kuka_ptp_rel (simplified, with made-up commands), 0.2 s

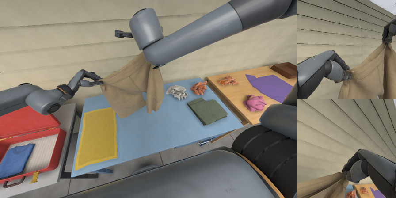R joints 138 67 -126 131 55 -78 127, 590 -146 1475, 46 -12 -88, 75 -48 46, 0, tips 15 41 123, 24 49 124, 6 53 124, -13 48 121. L joints 63 92 -77 114 -110 -13 -121, 565 128 1347, 32 -75 -58, -84 7 -54, 0, tips 17 -36 125, 24 -51 125, 6 -51 126, -13 -48 120. Torso joints 938. Base. Head -14 52. Camera 124 -19 1686, 60 -15 -78, -25 -97 0

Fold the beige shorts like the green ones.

R: PTP_REL {A1 -4.43, A2 4.23, A3 1.41, A4 1.95, A5 -6.57, A6 1.61, A7 -3.29}
L: PTP_REL {A1 2.56, A2 1.48, A3 0.70, A4 1.16, A5 -1.16, A6 5.31, A7 -1.61}
